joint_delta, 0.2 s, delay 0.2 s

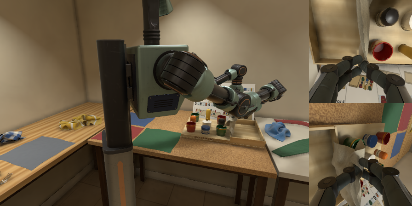R joints 57 -18 39 34 -112 -117, 550 75 153, -43 55 -71, -63 38 68, 0, tips 0 -7 147, 12 5 149, -12 5 147. L joints 55 -4 58 -6 -113 -36, 657 219 153, 0 6 -100, -80 60 3, 0, tips 0 8 146, 12 -5 148, -12 -5 146. Torso joints 699. Base. Camera -148 -702 510, 27 92 -28, 96 -29 -2

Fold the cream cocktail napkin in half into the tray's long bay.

R495500503513497505500t500513494i500488495m500493497 L496500509494490497501t500491496i500509497m500506497 B500500500
